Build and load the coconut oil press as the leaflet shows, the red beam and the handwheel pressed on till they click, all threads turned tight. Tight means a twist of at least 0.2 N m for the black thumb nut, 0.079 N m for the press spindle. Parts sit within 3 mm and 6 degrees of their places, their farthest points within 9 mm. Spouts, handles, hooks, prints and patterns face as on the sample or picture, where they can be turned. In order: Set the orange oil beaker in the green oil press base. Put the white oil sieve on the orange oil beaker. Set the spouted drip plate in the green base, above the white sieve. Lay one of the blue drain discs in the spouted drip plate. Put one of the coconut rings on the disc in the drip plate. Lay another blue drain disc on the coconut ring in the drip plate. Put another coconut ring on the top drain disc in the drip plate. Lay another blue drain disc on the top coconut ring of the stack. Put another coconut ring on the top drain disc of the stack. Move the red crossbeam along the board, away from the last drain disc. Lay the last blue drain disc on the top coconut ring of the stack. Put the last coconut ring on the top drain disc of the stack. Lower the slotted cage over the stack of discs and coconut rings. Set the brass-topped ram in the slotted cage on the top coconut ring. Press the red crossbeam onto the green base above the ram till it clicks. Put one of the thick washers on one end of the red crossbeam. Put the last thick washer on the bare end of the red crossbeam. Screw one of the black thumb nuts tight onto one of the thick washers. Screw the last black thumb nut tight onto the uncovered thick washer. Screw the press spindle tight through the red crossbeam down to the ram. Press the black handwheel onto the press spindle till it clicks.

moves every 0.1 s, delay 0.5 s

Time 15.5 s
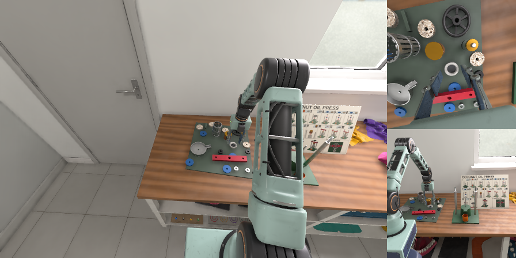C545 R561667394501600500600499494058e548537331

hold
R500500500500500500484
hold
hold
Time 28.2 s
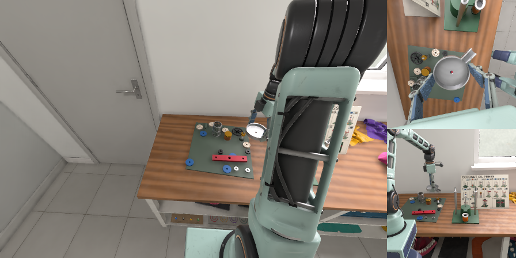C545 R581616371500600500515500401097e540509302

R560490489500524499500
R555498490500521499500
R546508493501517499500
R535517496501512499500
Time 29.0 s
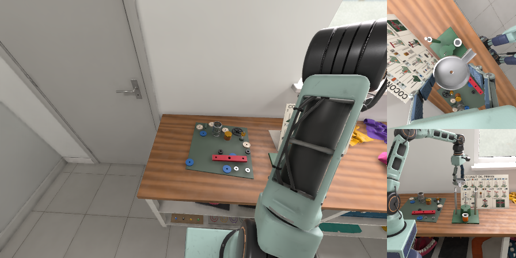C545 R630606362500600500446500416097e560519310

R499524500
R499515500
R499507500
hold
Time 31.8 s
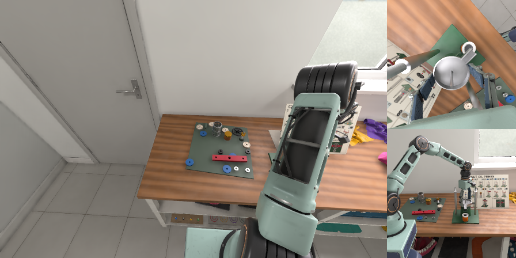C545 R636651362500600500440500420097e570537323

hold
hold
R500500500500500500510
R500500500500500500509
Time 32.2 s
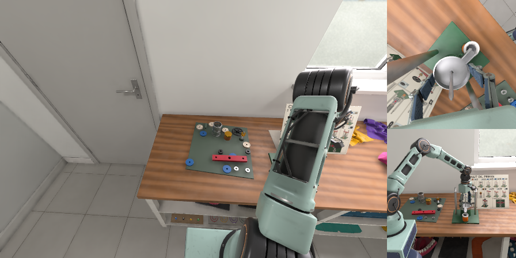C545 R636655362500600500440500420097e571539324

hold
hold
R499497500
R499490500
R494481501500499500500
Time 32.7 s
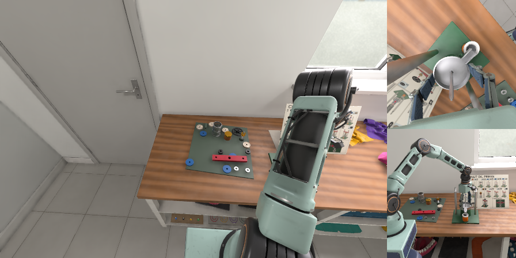C545 R636655362500600500440500420104e571540324

R485473503500497500500
R471468503500491500500
R457466502500483500500
R447469499500478500500
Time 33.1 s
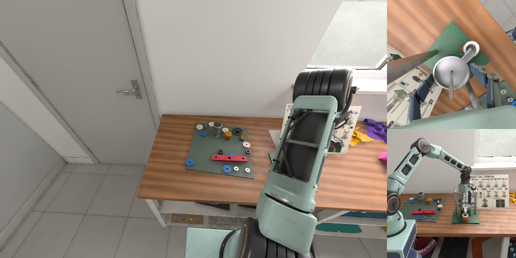C545 R636654362501600500440500420106e570538324

R442475497499475500500
R439481495499473500460
R438487495499473500460
R437492493499473501460
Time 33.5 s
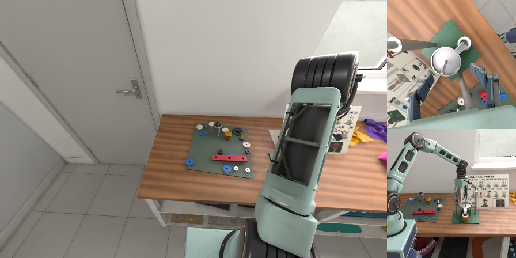C545 R624641363501600500451501413106e561527319

R438498493499473501465
R437504492499473501500
R437511492499473501500
R440519492499473501500
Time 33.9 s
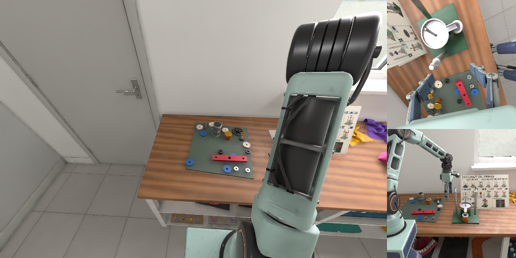C545 R598632361502600501488501401094e547513307

R446527492500474501500
R452536493500474501500
R462544494500476500500
R474546496500481500500
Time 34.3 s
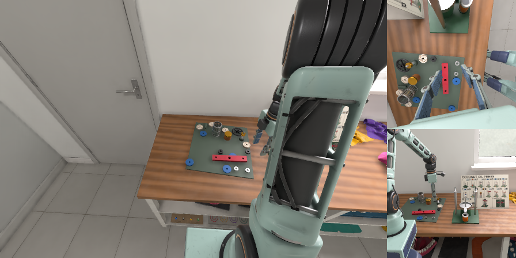C545 R571633358501600500529500404059e538507298

R484544497500487501500
R493534499500493501500
R497523499
R499512500
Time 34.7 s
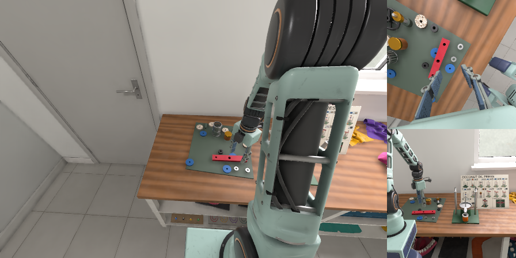C545 R550648355501600500563500422059e533509303

hold
hold
hold
hold
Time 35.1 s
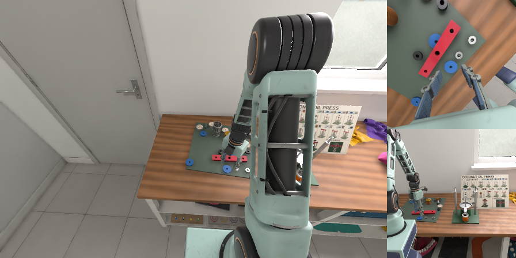C545 R546664354501600500573499431059e534516313

hold
hold
hold
R500505500
R500510501
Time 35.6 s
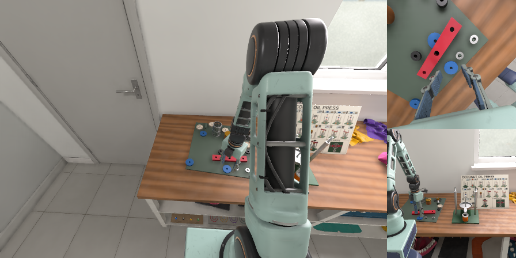C545 R546665354501600500572500431059e534517314

R500514501
R500516501
R500513501
R500509500
R500504500
hold
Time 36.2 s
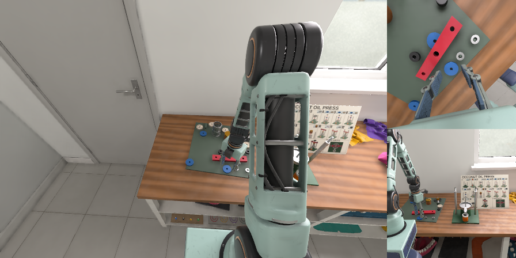C545 R546668354501600500572500431059e535519317

hold
R500500500500500500482
hold
hold
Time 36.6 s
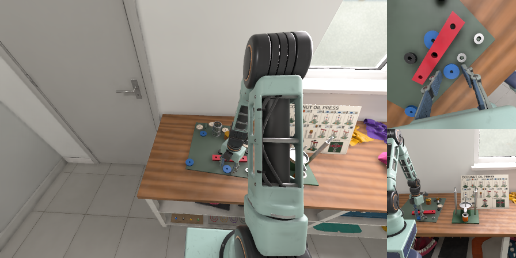C545 R546673354501600500572500431059e535522320

hold
hold
hold
hold
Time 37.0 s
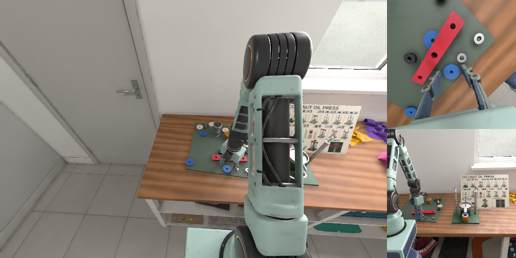C545 R546673354501600500572500431049e535522320

hold
R500493500
R501486500
R503482498
R507481496
R518479492
R531477487
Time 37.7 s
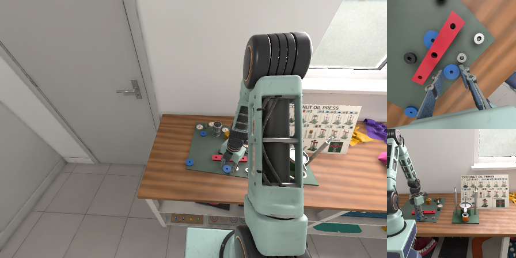C545 R546672354501600500572500431045e535521319

R542474484500501501500
R548471482500502501500
R552470482499503500500
R553470484499503499500
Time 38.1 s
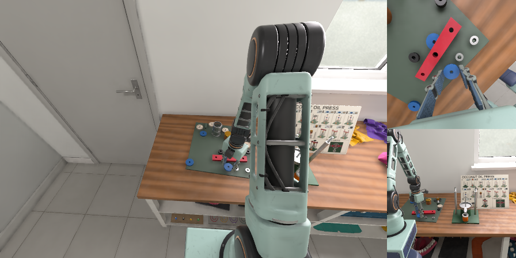C545 R548664353501600500572500431045e536516312

R554471486
R555472487500502499500
R555472490500503500500
R556473494499503500500
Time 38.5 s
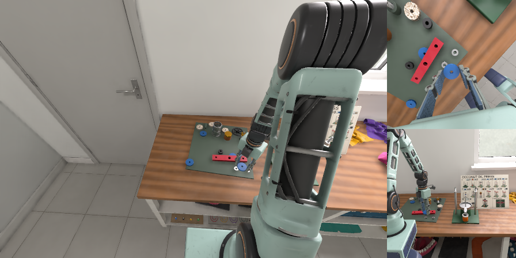C545 R567653346499600501571501430045e546509301

R557474498499502499500
R557476503500502499500
R556479510500503499500
R552484518500503499500
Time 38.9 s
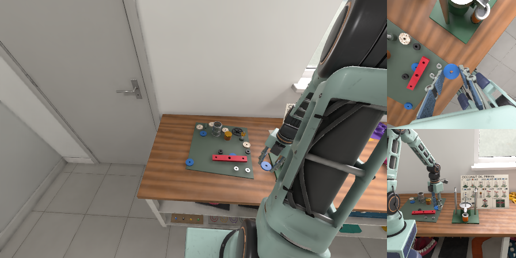C545 R590640340500600501568501427045e552506293

R544490527500502499500
R535496533
R525502537501501499500
R517505536
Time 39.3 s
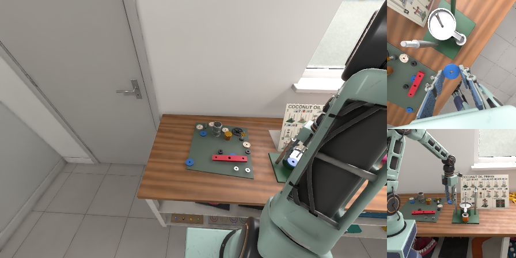C545 R615628340500600500565500424045e561509295

R509505527
R503504517
R500502507
R500500502
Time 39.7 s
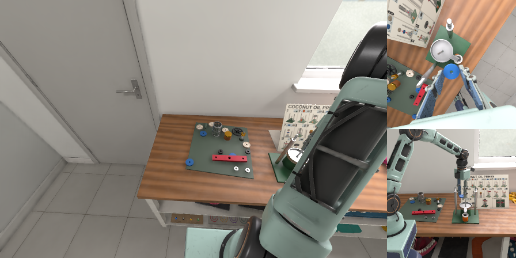C545 R633625352500600499563499423045e570519305

hold
hold
hold
hold
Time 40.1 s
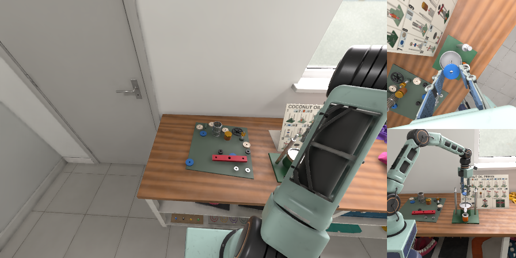C545 R636627362501600500563500422045e573524310

hold
R500503500500501500500
R500507499
R500509499
R501510500
R500514500
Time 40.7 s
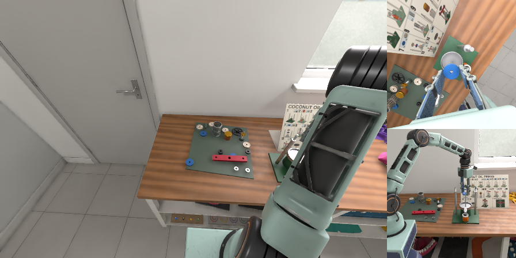C545 R636627362501600500563500422045e573524309

R500520500
R500524500
R500527500
R500527500
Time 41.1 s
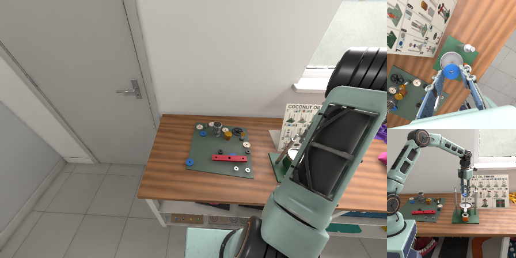C545 R636630362501600500562500422045e573525310

R500528500
R500525500
R500522500
R500516500
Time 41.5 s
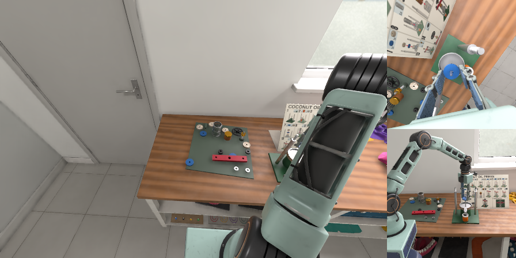C545 R636640362501600500562500422045e575529313

R500509500
R500504500
hold
hold
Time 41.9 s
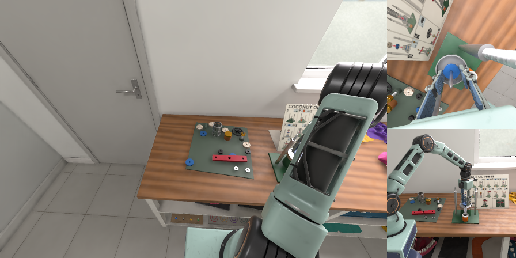C545 R636651362501600500562500422045e578534315

R500500500499500500510
hold
R500500500
hold
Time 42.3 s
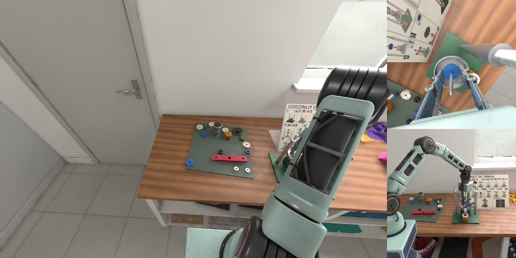C545 R636654362501600500562500422045e579535316

R500496500
R500490500
R500481500
R500473500
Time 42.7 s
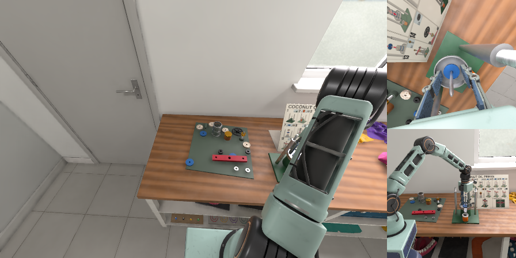C545 R636654362501600499562499422055e578535316

R500473502
R500481504
R500489513
R499494525500499500500
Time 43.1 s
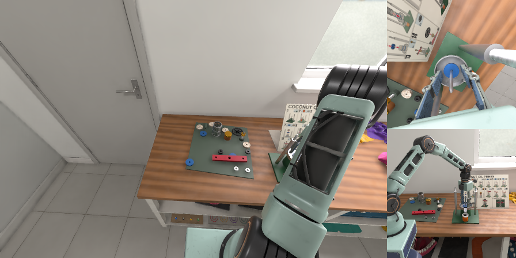C545 R636650362501600499562499422055e577533315

R492497535500496500503
R482496539500493500500
R469496539500491500500
R458498536501490500500
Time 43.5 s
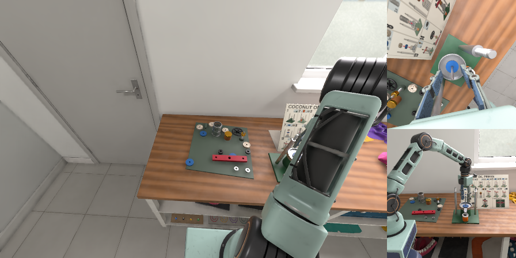C545 R636640364501600500562499422055e576530314

R449501530501490500500
R444504525500489500500
R442510520500489500500
R443517515500489501500
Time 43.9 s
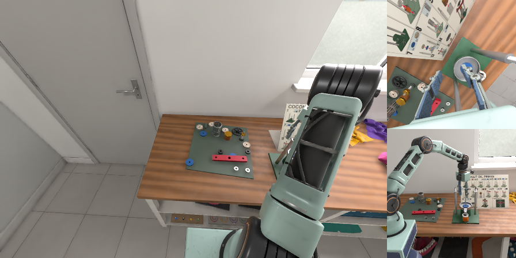C545 R629639380501600499569499428058e573536320

R448523510500489501500
R456529507500490500500
R466534504500492501500
R478536502500495501500
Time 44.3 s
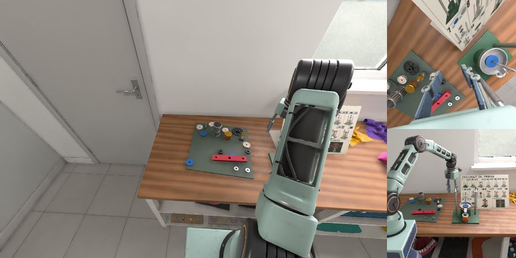C545 R605641391501600500580499440058e562534324

R490531501500497500500
R495521501
R498511500
hold
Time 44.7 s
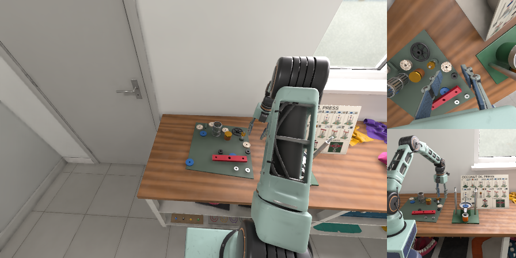C545 R586653395501600500588499453058e555535328

R501501500
hold
hold
hold
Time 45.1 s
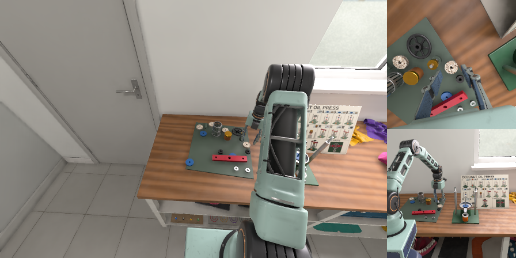C545 R583663395501600499589499455058e554540331

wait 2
R500505500501499500500
R500511500
R499516500
R499517501
R500515501
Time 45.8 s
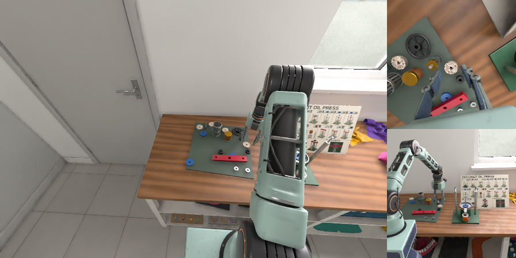C545 R583663395500600500589499455058e555540331

R500510500
R500505500
hold
hold
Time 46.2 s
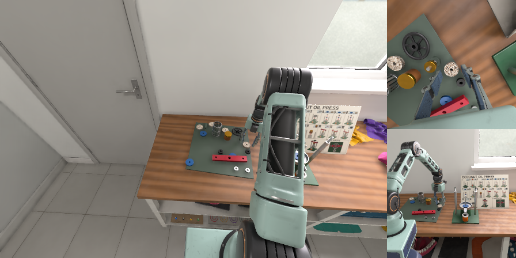C545 R583669395500600500590500456058e555543333

R500500500500500500484
hold
hold
hold
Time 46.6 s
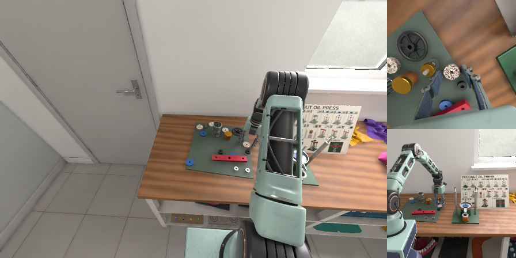C545 R583672395500600500590500456058e556545334

hold
hold
R500493500
R501485500
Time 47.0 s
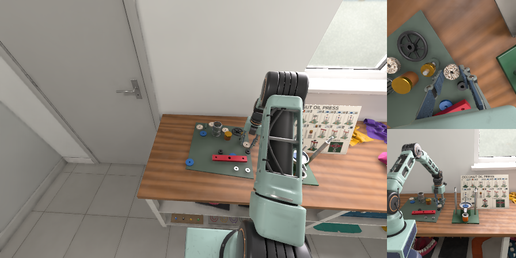C545 R583672395500600500590500456045e556545334

R502473499
R503463498
R509453496e496475484
R515448492e499474481
R520447489500501501500e503474479
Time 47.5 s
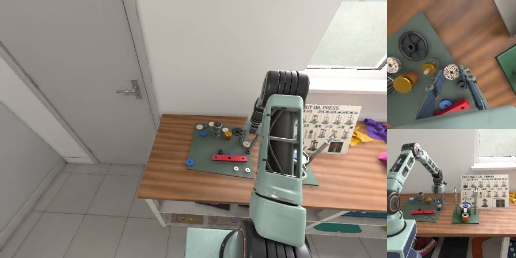C545 R583669395500600501590500456044e555543333

R526447486
R529450484
R532452483499501500500
R534454482
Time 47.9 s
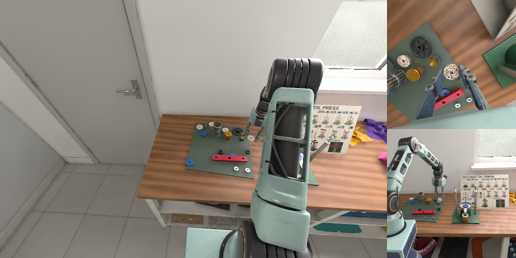C545 R586650394501600501590500456044e554532326

R536456481
R539460478500501500500
R541466476
R541475476
